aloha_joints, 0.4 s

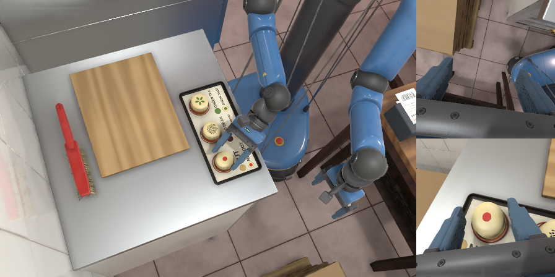R joints -41 10 87 -42 -62 -124, 570 38 954, 79 -10 -60, -12 -99 0, 64. L joints 16 12 105 0 -109 135, 503 333 981, 12 3 -99, -49 -87 -9, 94. Torso joints 776. Base. Camera 955 122 1986, -36 -14 -92, -58 81 10
[0.272, 0.206, 1.833, 0.002, -1.911, 2.348, 1.00, -0.720, 0.168, 1.516, -0.736, -1.090, -2.157, 0.68, 0.776, 0.000, 0.000, 0.000]

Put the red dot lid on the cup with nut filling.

[0.272, 0.205, 1.834, 0.003, -1.911, 2.348, 1.00, -0.719, 0.166, 1.553, -0.722, -1.114, -2.182, 0.69, 0.776, 0.000, 0.000, 0.000]
